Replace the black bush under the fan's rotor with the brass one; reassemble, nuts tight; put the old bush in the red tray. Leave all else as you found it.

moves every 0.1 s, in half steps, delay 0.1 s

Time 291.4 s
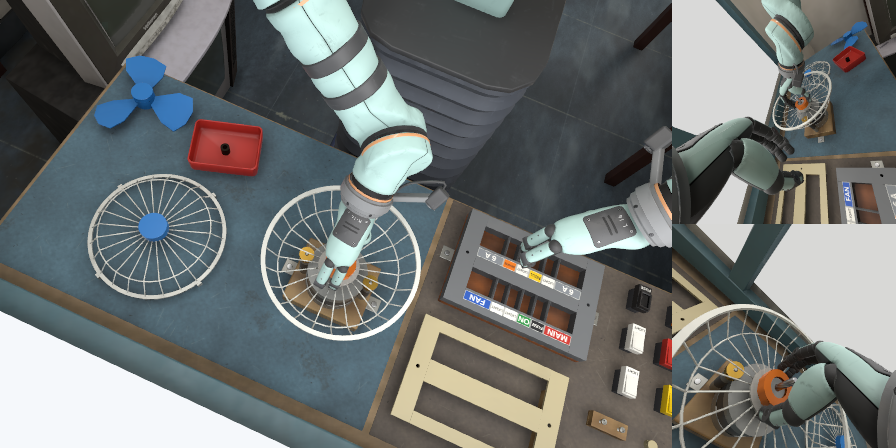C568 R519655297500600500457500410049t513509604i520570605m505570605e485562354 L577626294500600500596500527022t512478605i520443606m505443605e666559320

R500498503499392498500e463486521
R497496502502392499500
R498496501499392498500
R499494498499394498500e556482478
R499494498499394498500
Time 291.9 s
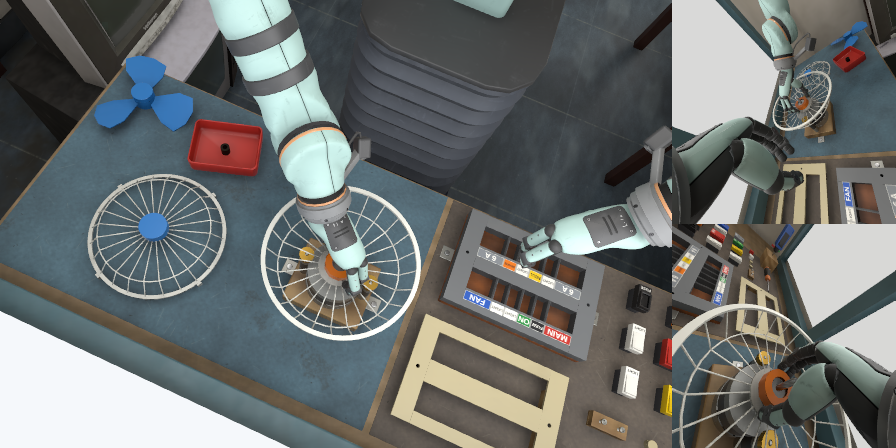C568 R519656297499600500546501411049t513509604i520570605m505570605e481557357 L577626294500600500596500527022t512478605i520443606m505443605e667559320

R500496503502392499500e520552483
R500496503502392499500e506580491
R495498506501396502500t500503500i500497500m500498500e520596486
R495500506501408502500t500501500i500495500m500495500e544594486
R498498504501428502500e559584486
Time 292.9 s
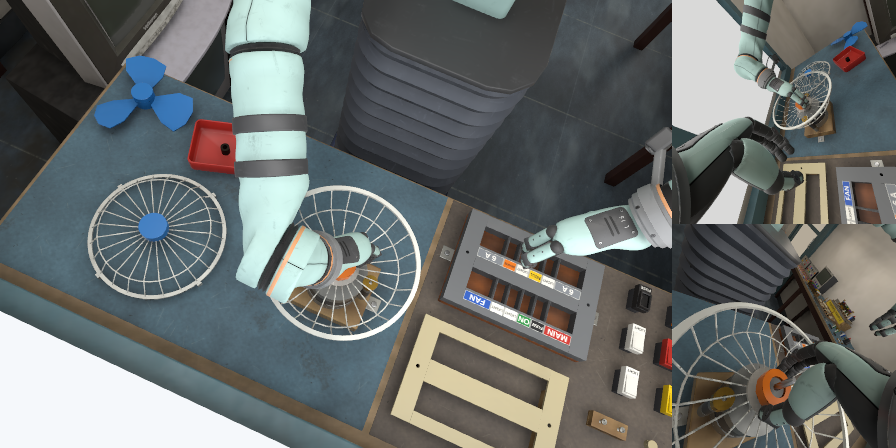C568 R519655296500600500593500537043t513509604i520566606m506564605e495581351 L578626294500600500596500527022t512478605i520443606m505443605e666559320

R498498504500560500500t501521497i499489498m500491497
R500496503500586500500t502531492i498484496m499485495
R500494503500602500500t503530491i498483496m499484495
R500494503499608498500t503531490i498482496m499482495
R500494503499610498500
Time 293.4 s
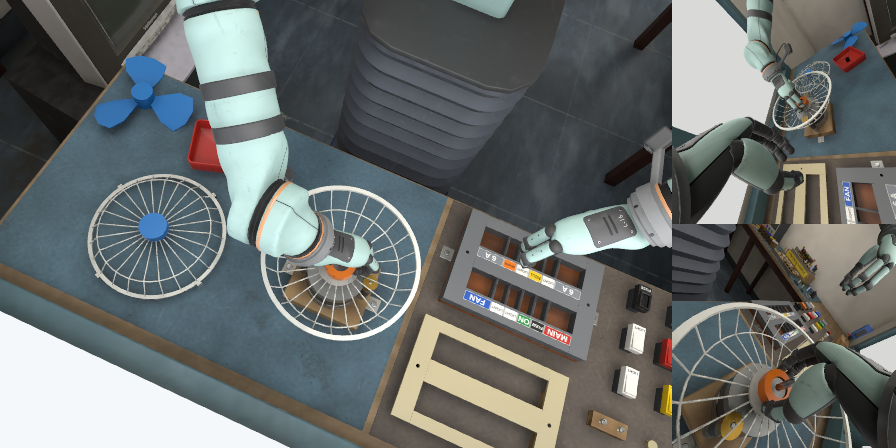C568 R519656297499600501598501478035t513516604i520563605m505563605e480569355 L578626294500600500596500527022t512478605i520443606m505443605e666559320

R502494503499610498500t503532489
R502496503499610498500
R500496503500610500500
R498494504500610500500e586464479 Le499502498
R498494501498608501500e563488485
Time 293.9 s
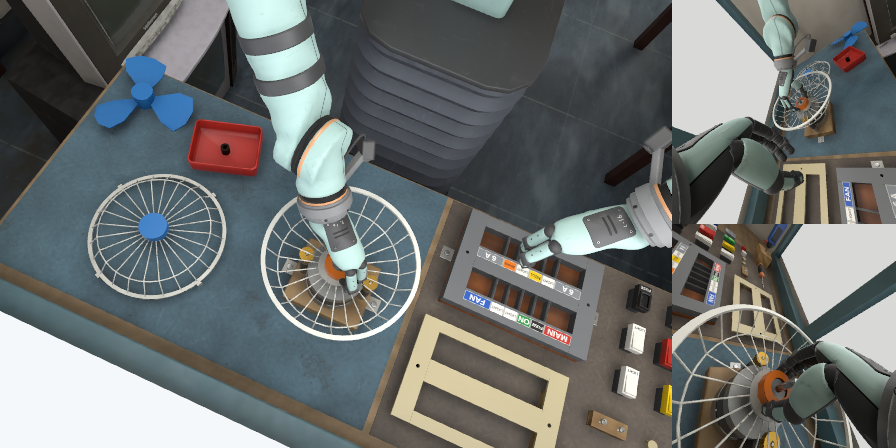C568 R519656296501600500532500405035t512515604i520562605m505562605e488552355 L577626294500600500596500527022t512478605i520443606m505443605e666559320

R498496504498608501500e539516485
R498496504500610500500e515540487
R498496504503610500500e517552486
R499496506503608500500e533552484
R501496504500606500500e549546486
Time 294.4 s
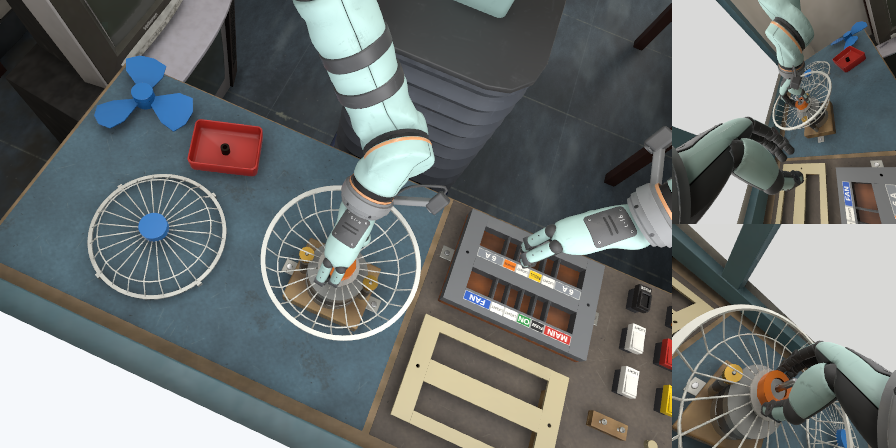C568 R519656296501600500436500423035t512515604i520561605m505562605e498557351 L578626294500600500596500527022t512478605i520443606m505443605e666559320

R502496506500592500500
R502496506500574500500
R501496504500542500500
R501496504500514500500
hold
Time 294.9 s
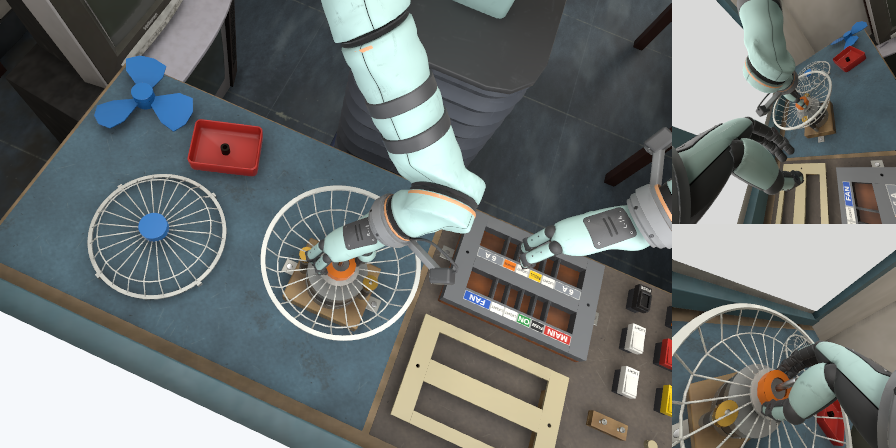C568 R519656297501600500401501487035t512515604i520562605m505562605e508566348 L578626293500600500596500527022t512478605i520443606m505443605e666559320

hold
Rt502517496i499491498m500491497
Rt499500500i500499500m500499500
Rt500499500i500501500m500501500
Rt500498500i500501500m500501500
Rt500498500i500502500m500502500
Rt500498500i500502500m500502500
R500496503t500494500i500507500m500507500
Rt500496500
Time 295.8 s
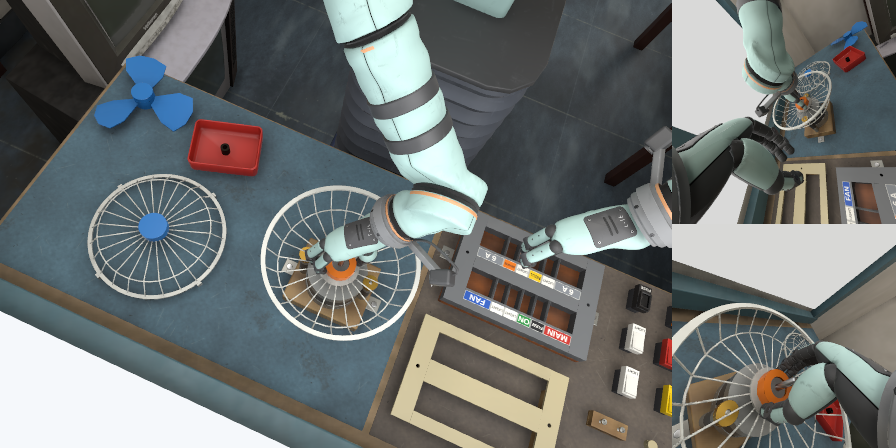C568 R519656297501600500401501488041t512512605i520565606m506566606e509566348 L578626294500600500596500527022t512478605i520443606m505443605e666559320

Ri500503500m500503500
Rt501500500
Rt500501500
hold
R500496503498484501500
R500496503498456501500
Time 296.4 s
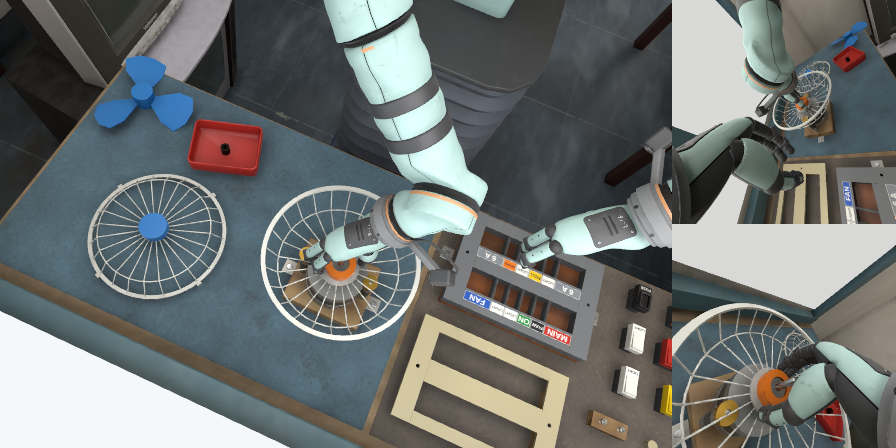C568 R519656297500600500401500486049t513509605i520570606m506570606e508566348 L578626294500600500596500527022t512478605i520443606m505443605e666559320

R498498504500428500500
R498498504502406499500
R500496503500396500500
R500496503499394498500
R500498503500392497500
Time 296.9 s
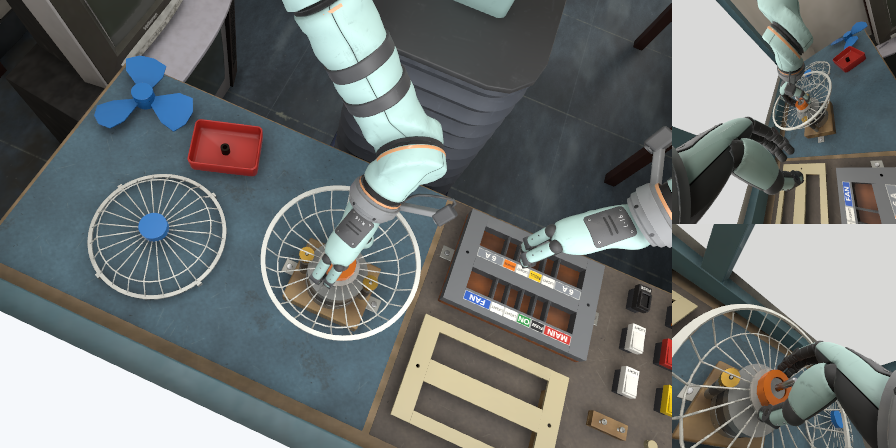C568 R519655297500600500440500420049t513509605i520570606m506570606e495560351 L578626294500600500596500527022t512478605i520443606m505443605e666559320

R500498503499392498500e429500528
R497498502499394498500
R497498502500394500500
R498498501500392500500
R498496501500392497500
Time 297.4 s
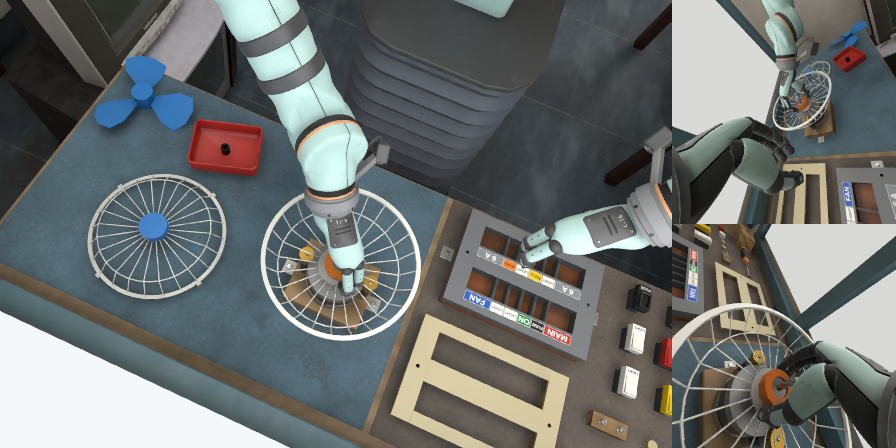C568 R519656297499600500536501407049t513509605i520570606m506570606e479559357 L577626294500600500596500527022t512478605i520443606m505443605e666559320

R499494498500392497500e542504480
R500494500499392498500e525538483
R500496503500392500500e512566486
R497496502500392500500e517590486
R493500505501402502500i500496500m500494500
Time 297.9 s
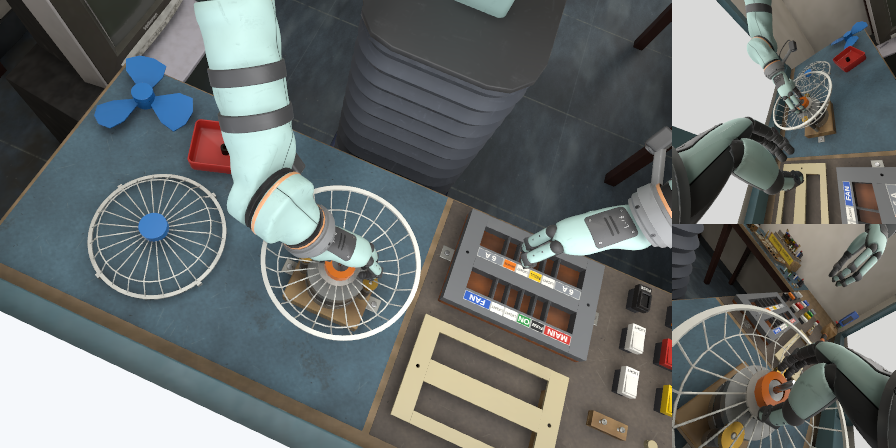C568 R520655296500600499599500484049t513509605i520570606m506570606e486563354 L578626294500600500596500527022t512478605i520443606m505443605e666559320

R495498503501418502500e559588483
R502496503501444502500i500496500m500494500
R502498506501476502500i500499500m500494499
R500496507500494500500t500503500i500498500m500498499e504518499
Rt501514499i499494499m499494498e496512501
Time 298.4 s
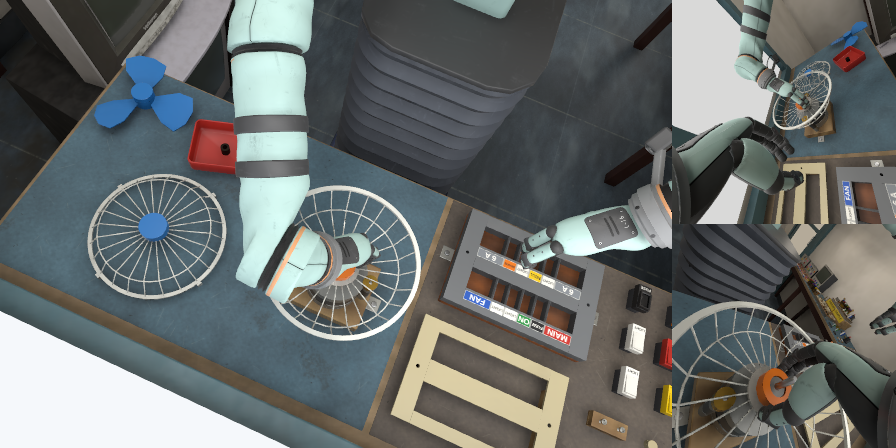C568 R519656296499600500593500537044t513509605i520567606m506563606e496581351 L578626293500600500596500527022t512478605i520443606m505443605e666559320

R496498505500516500500t502525495i499488498m499489496
R498498504500544500500t503532490i499484496m499484494
R498496504500572500500t503529491
R501496504500594500500t503531490i498481496m500480494
R501496504499606498500
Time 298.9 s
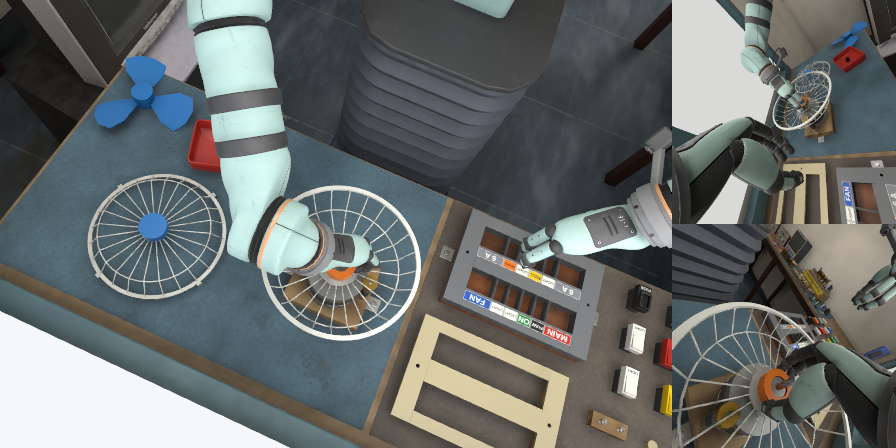C568 R519656297499600500600501498035t513516604i521564605m505563605e485575353 L578626294500600500596500527022t512478605i520443606m505443605e666559320

R501496504499610498500
R501496504499610498500t503532489
R502496503500610497500
R502498503502610499500
R500496503500610500500e590452476 Le499502498
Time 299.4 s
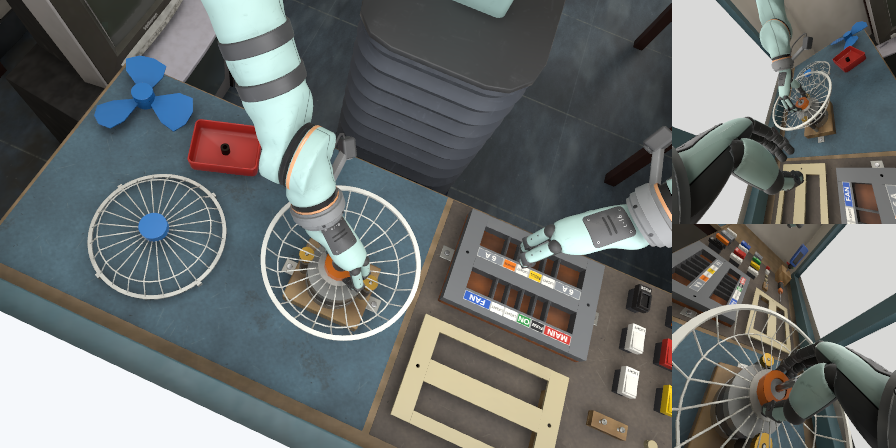C568 R519656296501600501551500414034t511514604i521561605m506561605e481557357 L577626294500600500596500527022t512478605i520443606m505443605e666559320

R498496504498610501500e575478482 Le499502498
R498496504500610503500t506534488i498486496m499483493e552504483
R498496504501610502500e527528486
R496496505501610502500e520542486
R499496506501610502500e531546485
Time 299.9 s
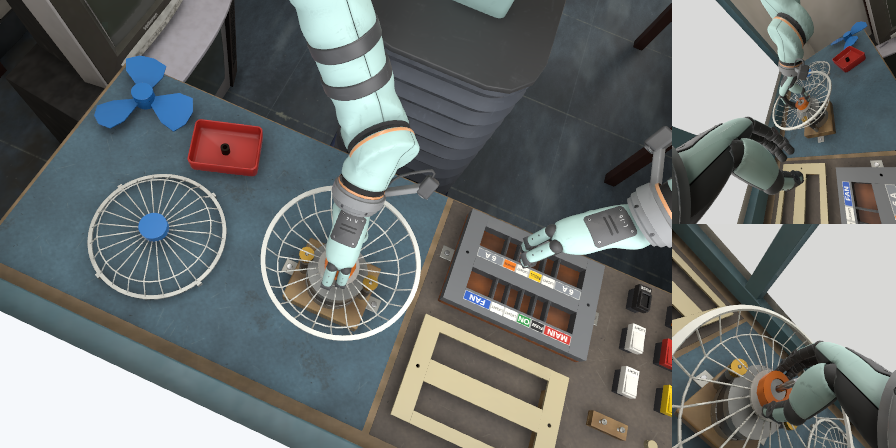C568 R519656296501600499463500407034t511514604i521561605m505561605e496553352 L578626294500600500596500527022t512478605i520443606m505443605e666559320

R501496504500610500500e531558485
R501496504500602500500
R499496506501586502500t507533489i497485496
R502496506501560502500
R501496504500528500500
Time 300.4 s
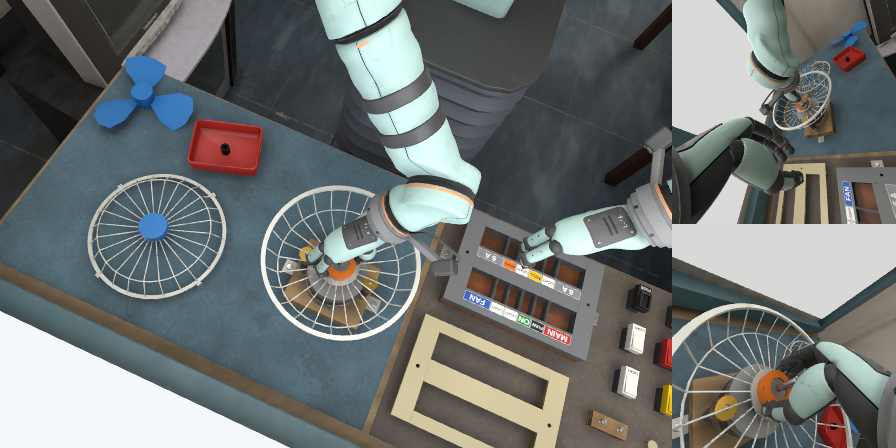C568 R519656296500600500403500476034t512515604i521561605m505561605e506565349 L578626294500600500596500527022t512478605i520443606m505443605e666559320

R501496504
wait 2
Rt501517496i499491498m500491497
Rt499500500i500499500m500499500
Rt500499500i500501500m500501500
Rt500498500i500501500m500501500
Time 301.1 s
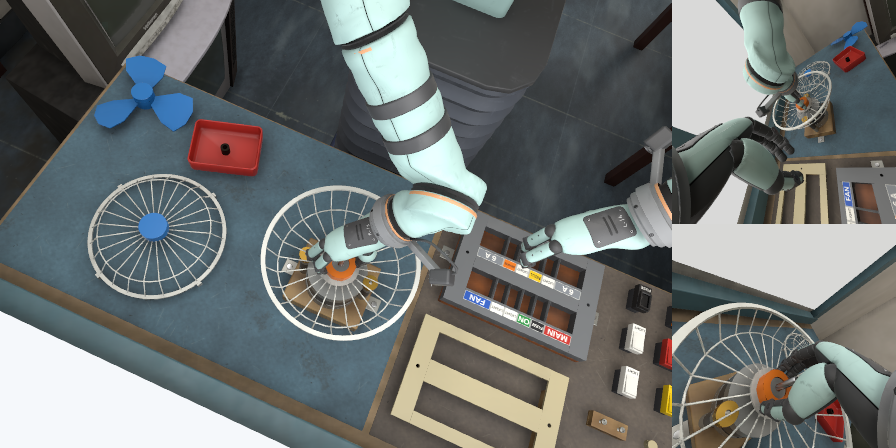C568 R519656297500600500401500488036t514514604i520563605m505562605e508567348 L578626294500600500596500527022t512478605i520443606m505443605e666559320

Rt500498500i500502500m500502500
R500496503t500498500i500502500m500502500
Rt500494500i500507500m500507500
Rt499496500m500507499
Rt499498500i500503500m500504500
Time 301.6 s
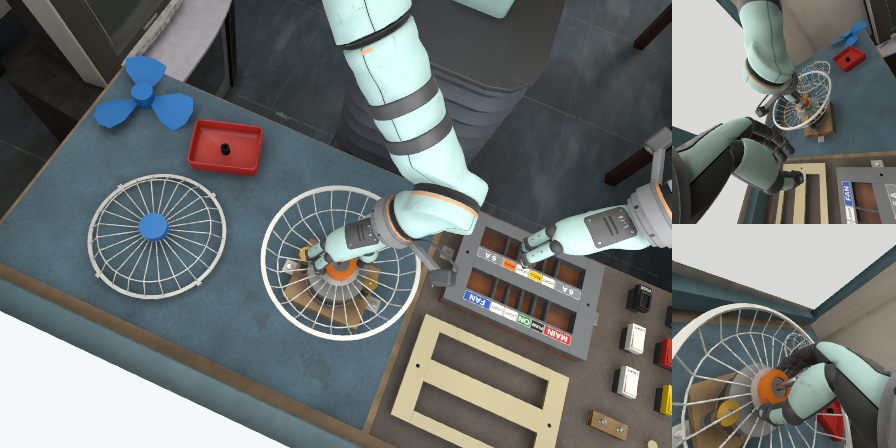C568 R519656297500600500401500488047t514509604i520569606m505568606e508567348 L578626294500600500596500527022t512478605i520443606m505443605e666559320

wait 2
Ri500499500
R500496503500484500500
R500498503500456500500
R498498504500428500500
R497496502500406500500
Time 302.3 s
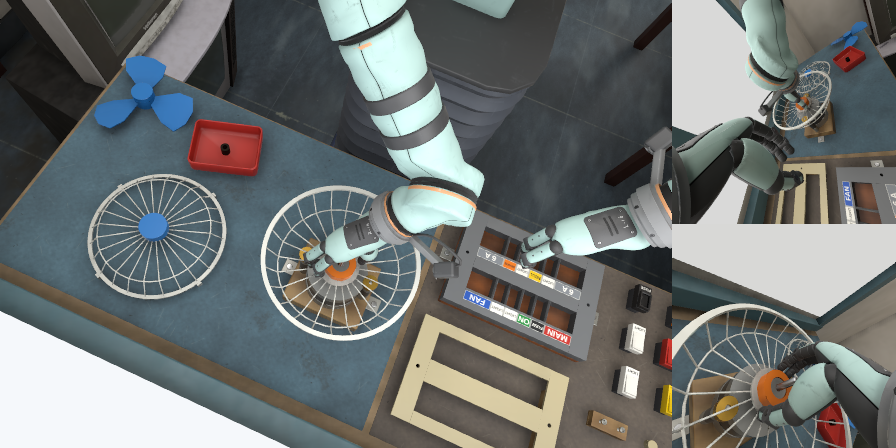C568 R519656297500600500404500473049t513508604i520570606m505570606e506565349 L578626294500600500596500527022t512478605i520443606m505443605e666559320

R498496504499396498500
R498498504500394497500
R500498503502392499500
R500498503500392500500e426504530
R500498503499392498500e447496525
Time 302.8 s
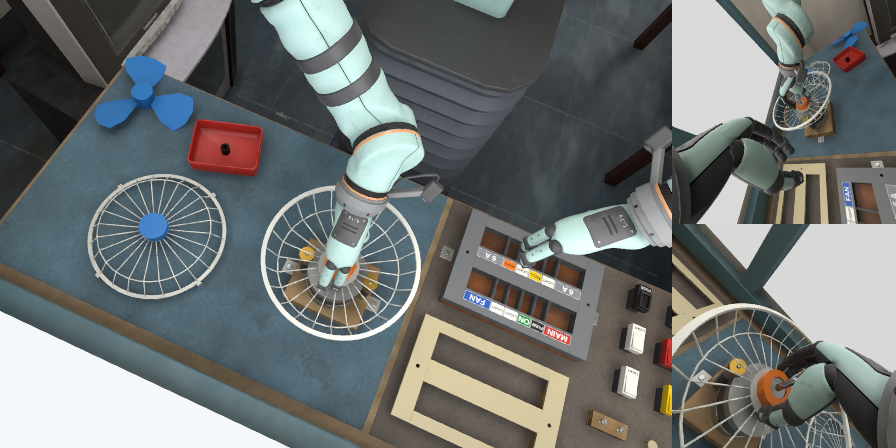C568 R519656297500600501467501406049t513508604i520570606m505570606e485561354 L578626294500600500596500527022t512478605i520443606m505443605e666559320

R497498502499392498500
R497498502499394498500
R498496501500394497500
R499494498500392497500e556498476
R502492499499392498500e529534482
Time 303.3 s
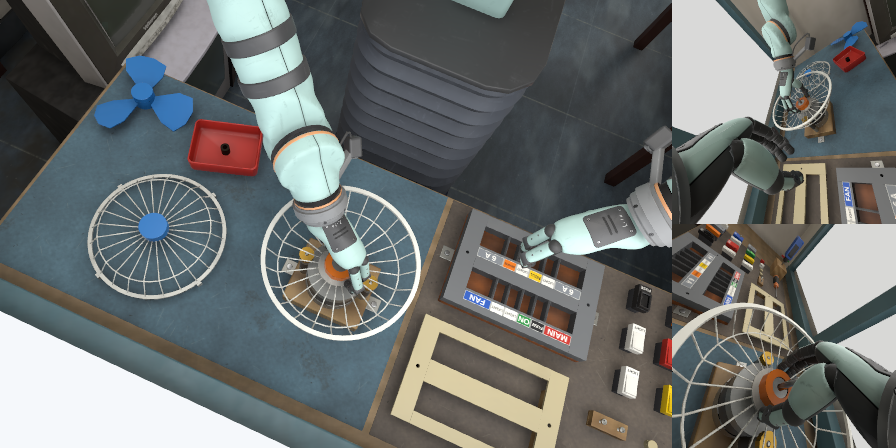C568 R519656297500600500555500416049t513508604i520570606m505570606e482556356 L577626294500600500596500527022t512478605i520443606m505443605e667559320

R500498503500392500500e509568489
R496500505501392502500t500501500e512592486
R493498505501402502500t500505500i500495500m500495500
R495500503501418502500e556590486
R501496504501442502500t500505500i500495500m500494500
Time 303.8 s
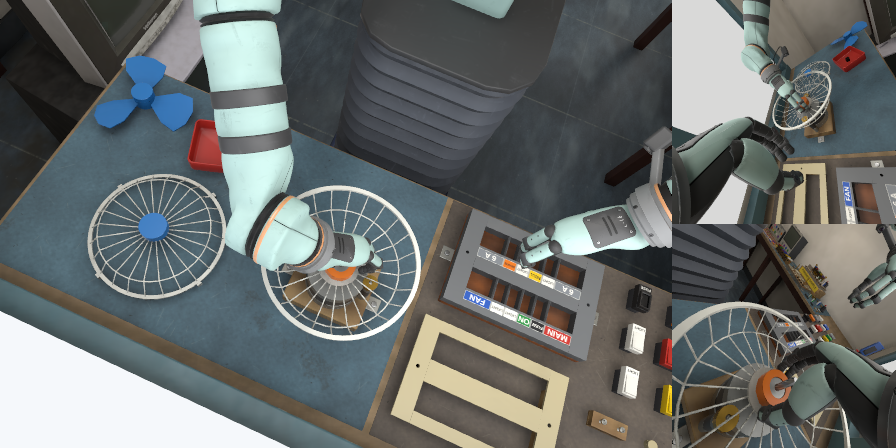C568 R519656296500600500599500512047t513509604i520569606m505569606e489573352 L577626294500600500596500527022t512478605i520443606m505443605e666559320

Rt500504500i500495500m500494500
R502496506500494500500t500504500i500499500m500494500
Rt499500500i500499500m500499499
R496498505500516500500t501513498i499494499m500494498e477496506
R498498504500546500500t502525494i498487497m500489496
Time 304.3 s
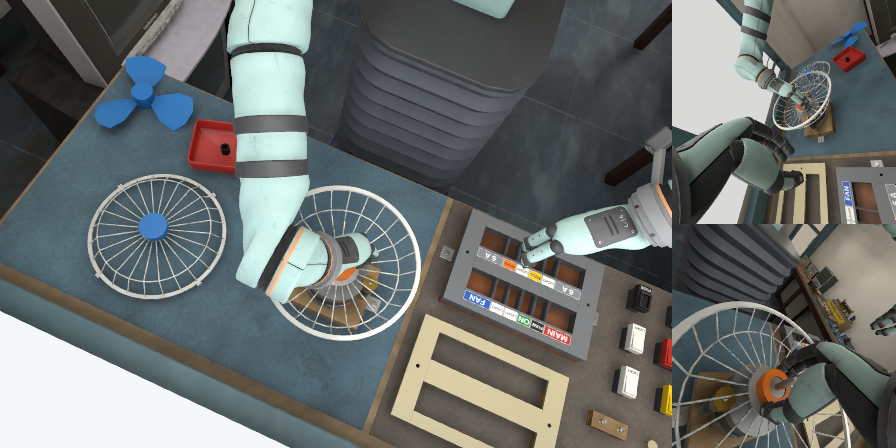C568 R519656296500600500593500537038t513513605i520565606m505563606e496581351 L578626294500600500596500527022t512478605i520443606m505443605e666559320

R499496506500570500500t503525493i498487497m500487496
R499496506500586500500t503527492i498485497m500486495
R501496504499594498500t504530490i498484496m500485494
R501494504499598498500t504531490i498483496m500484495
R501494504499598498500t504531489
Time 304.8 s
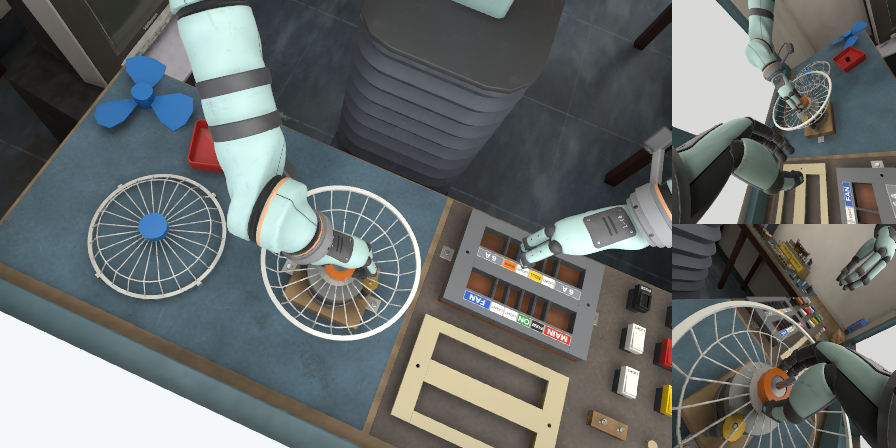C568 R519656296499600500596501474034t512516604i520563605m505562605e479569356 L577626294500600500596500527022t512478605i520443606m505443605e666559320

R503494505499596498500m500485495
R503496505502596499500
R502496503502596499500
R502494503500596500500e583460479 Le499502498
R501494502498598501500t507532489i498485496e572480484
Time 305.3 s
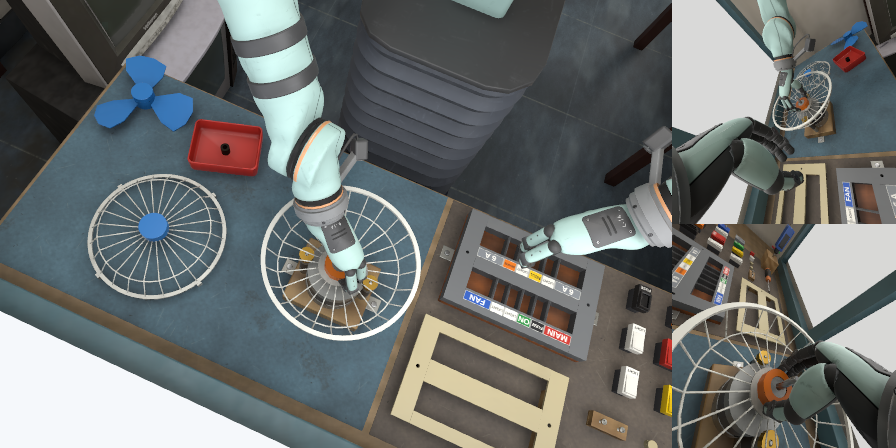C568 R519656297501600501539500408034t510516604i520562605m505562605e486553355 L577626294500600500596500527022t512478605i520443606m505443605e666559320

R501494502498598501500e544502486
R500496503500596503500e516528489
R500496503501590502500e503540491
R500494503501582502500e516536489
R501494504501560502500
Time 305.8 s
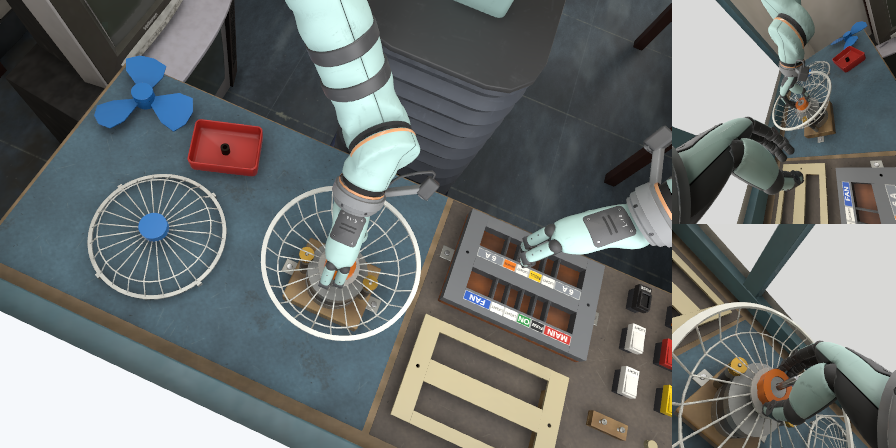C568 R519656297501600500454500411034t511515604i520562605m505561605e495556352 L578626294500600500596500527022t512478605i520443606m505443605e666559320

R501494504500528500500
Rt510532489
hold
Rt513532489m499484494
hold
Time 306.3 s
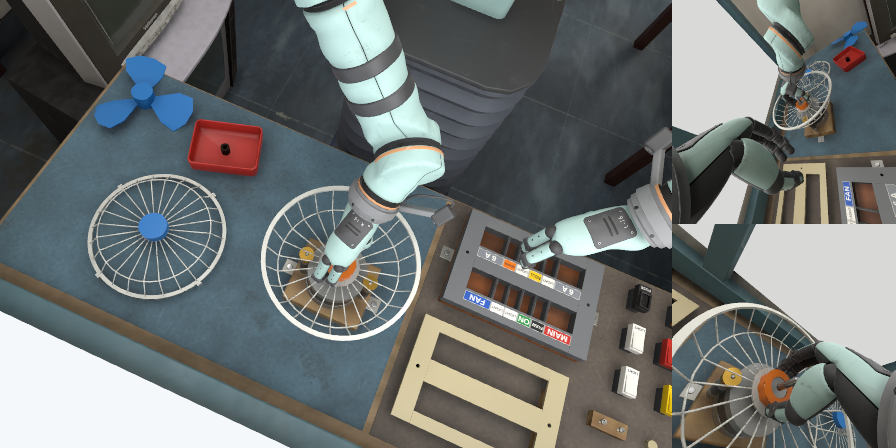C568 R519656297501600500432500426034t508516604i521562605m505562605e498558350 L578626293500600500596500527022t512478605i520443606m505443605e666559320

R498494504500510500500
R498494501500548500500e520522493
R500494503498582501500e522552490
R500494503500562500500t514532489i497485496
hold
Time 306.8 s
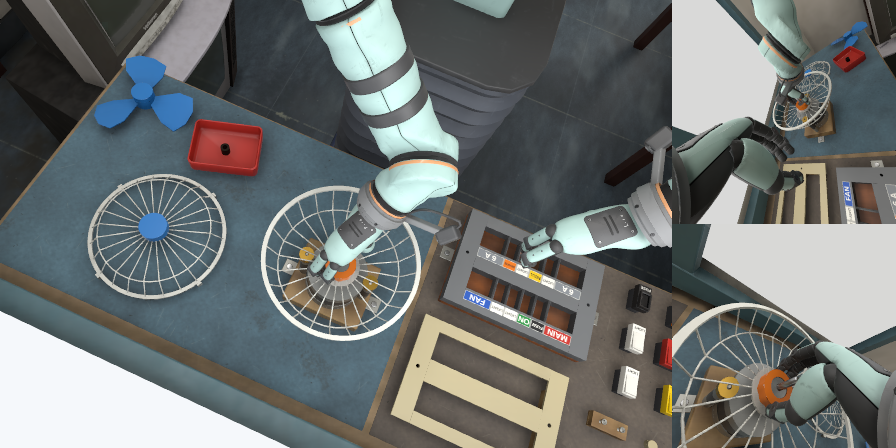C568 R519656297500600500413500451034t506516604i521562605m505562605e501563349 L578626294500600500596500527022t512478605i520443606m505443605e666559320

R499494506500508500500t519532488i496485496
hold
Rt521533488
Rt515526493i497488497m499487496
Rt506509499i499496499m500495499
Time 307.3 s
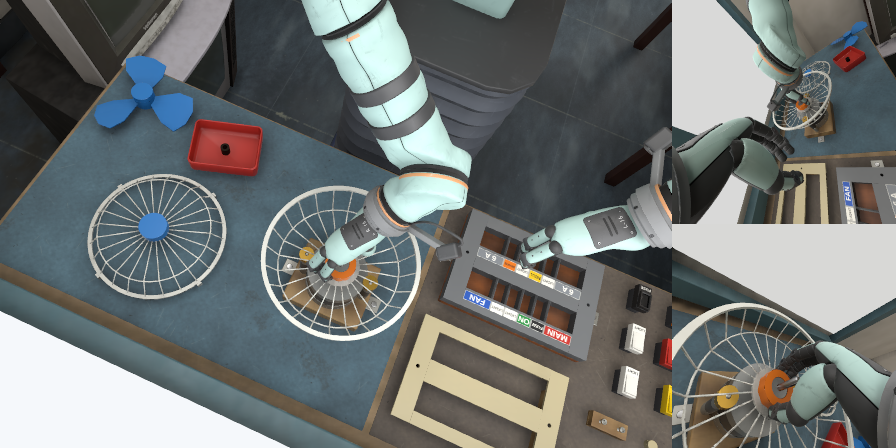C568 R519656296500600500409500459033t504516603i522562605m505563605e502564349 L578626293500600500596500527022t512478605i520443606m505443605e666559320

R498494504t500499500i500501500m500501500
Rt500499500m500501500
Rt501498500i499502500m500502500
Rt501498500i499502500m500502500
Rt502494500i499505500m500505500
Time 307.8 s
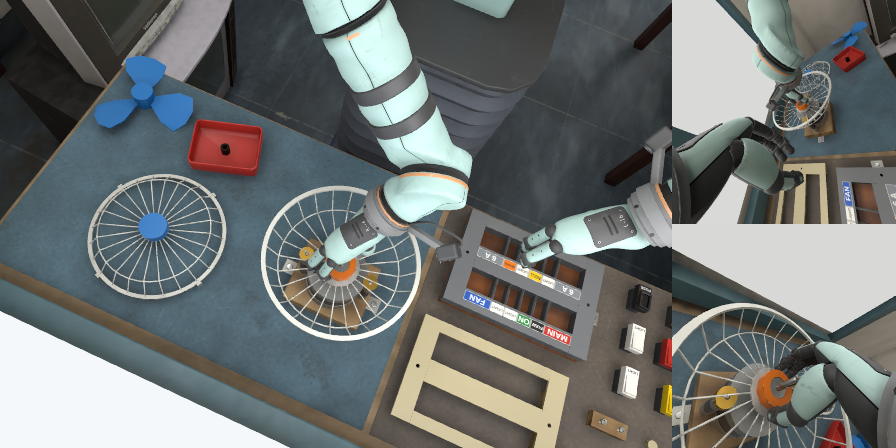C568 R519656297500600500408500460039t503514603i522564605m506565605e502564349 L578626294500600500596500527022t512478605i520443606m505443605e666559320

Rt506491500i499509500m500507500
Rt507494501i498508500m500504500
Rt506498501i499503500
Rt504501501i499499500
hold
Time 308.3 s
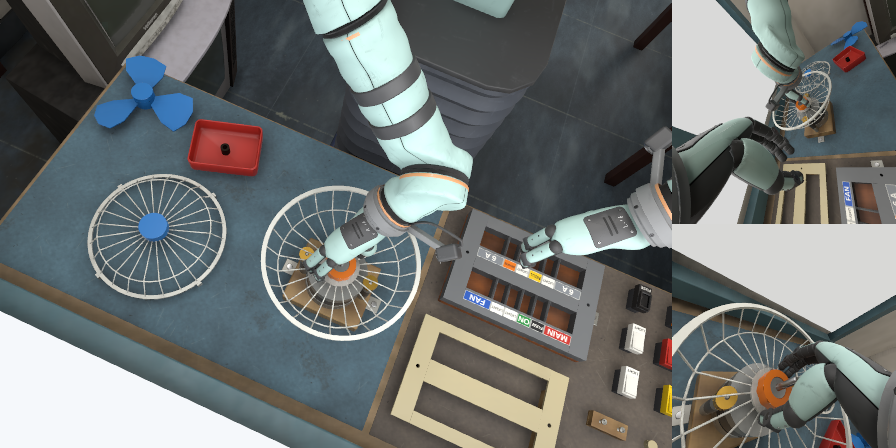C568 R519656297500600500408500461053t511507604i520572605m506571605e502564349 L578626294500600500596500527022t512478605i520443606m505443605e666559320

R498494504
R498478504
R500456503
R500434503
R494422509500498500500t501502500i500498500m500498500
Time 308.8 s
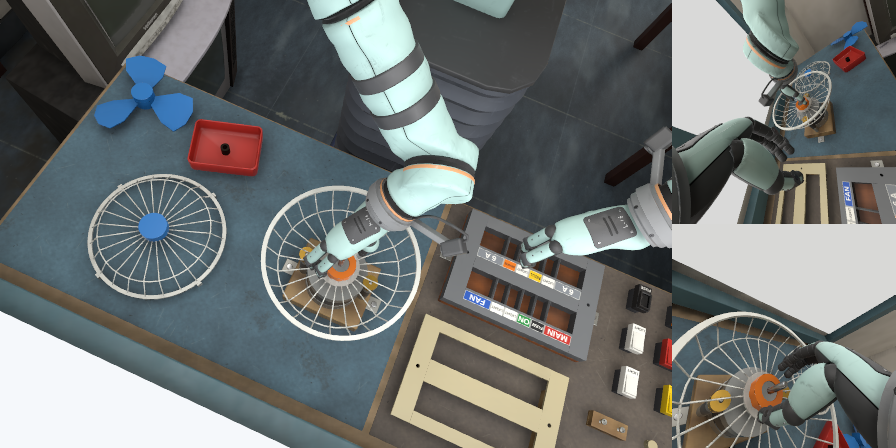C568 R519650297500600500408500461051t512508605i520571605m506571605e501561350 L578626294500600500596500527022t512478605i520443606m505443605e666559320

R470438531500494500500t501504500
R444466556500490500500t501515499i499492500m500492499
R427484570500488500500t500503500i500498500m500498500
R421494575500488500500t500498500i500501500m500501500
R420496578501486502500i500503500
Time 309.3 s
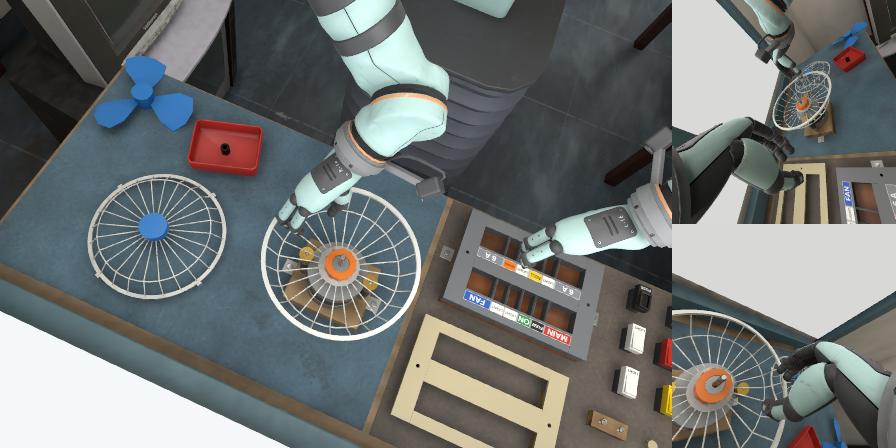C568 R507639309500600499412500453038t513516605i520566605m506566605e489546356 L578626294500600500596500527022t512478605i520443606m505443605e666559320

R423498578503486500500
R425502577503486500500e410500560
R425508577503486500500e397524572
R423518575500490500500e389552585
R424528573500492500500e399562593
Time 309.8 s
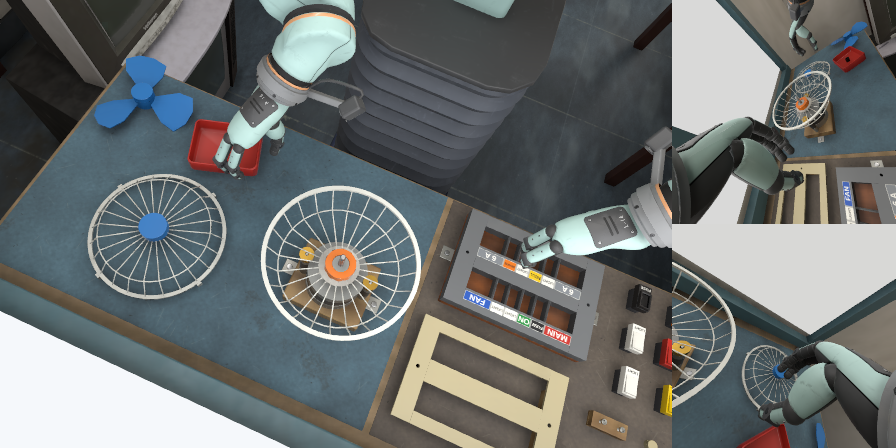C568 R486640329500600500419500442046t513510605i520569605m506569605e464544373 L578626294500600500596500527022t512478605i520443606m505443605e666559320

R427536573500490500500e418562596
R428540572500490500500e432552601
R430538571500492500500
R432538570500492500500e461530598
R432540570500492500500e471530598
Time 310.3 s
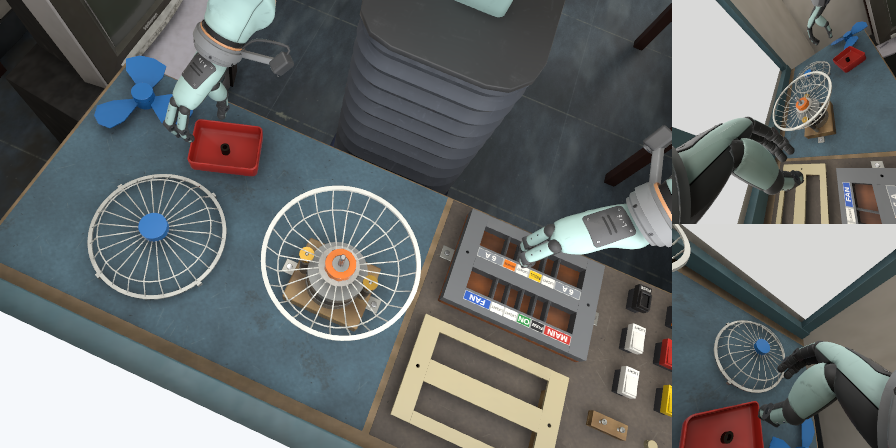C568 R466651348501600500424501435046t513510605i520569605m506569605e442558400 L577626294500600500596500527022t512478605i520443606m505443605e666559320

R430538571500490500500e482516593
R430538571500490500500
R430538571498492501500
R432540570498492501500
R432538570500490500500
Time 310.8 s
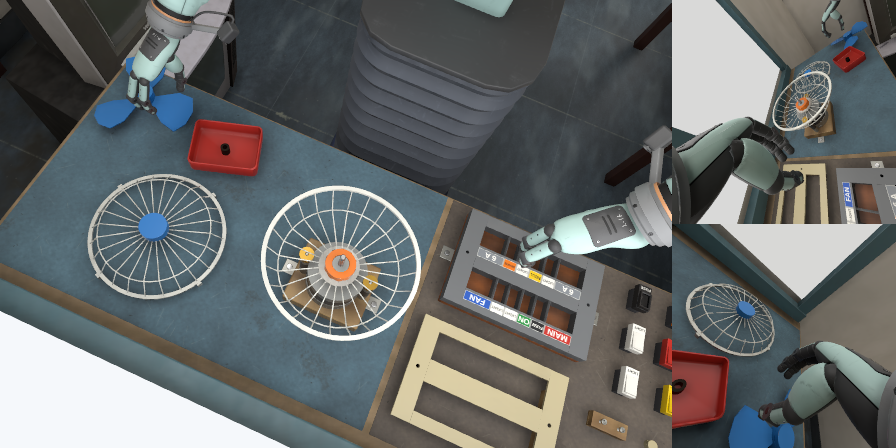C568 R446662368500600500430500429046t513510605i520569605m506569605e438562425 L577626294500600500596500527022t512478605i520443606m505443605e666559320

R434536566501490502500
R441534558500492500500
R460532540500496500500
R479528522
R494516509
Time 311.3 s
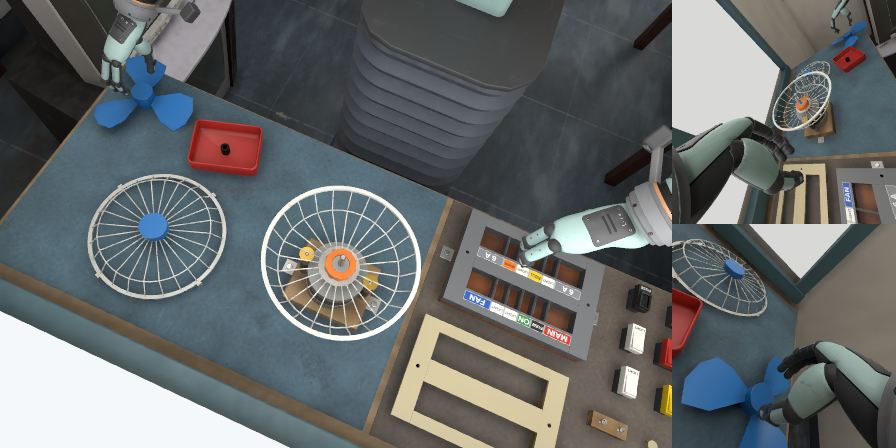C568 R431673382501600500435501424046t513510605i520569605m506569605e438564436 L577626294500600500596500527022t512478605i520443606m505443605e666559319

hold
hold
hold
hold
hold
R502498499
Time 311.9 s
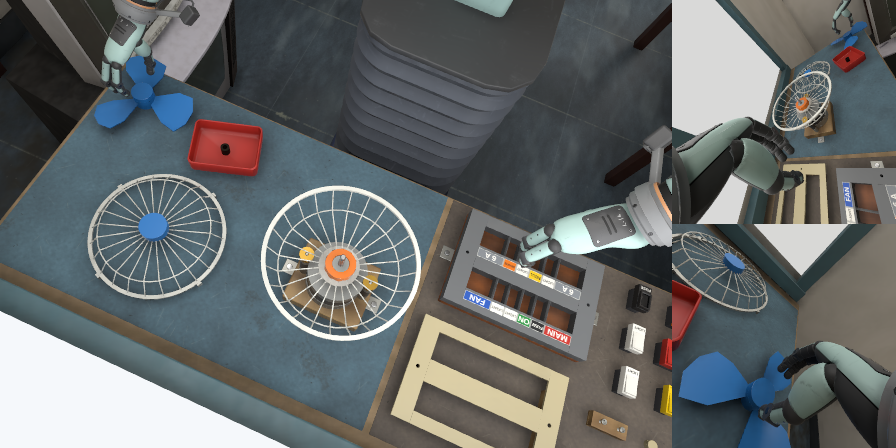C568 R431674383500600500435500424046t513510605i520569605m506569605e438566435 L577626294500600500596500527022t512478605i520443606m505443605e666559319

R503498498
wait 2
R501496502
hold
R501504502
R503522500
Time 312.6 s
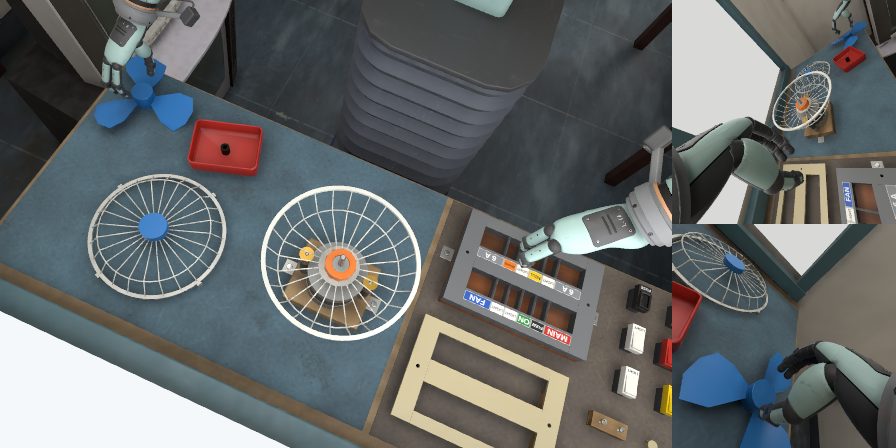C568 R431674382500600500435500424046t513510605i520569605m506569605e438566435 L577626294500600500596500527022t512478605i520443606m505443605e666559320

R503532500
R501532502
R501522502
R502508503
R501500502
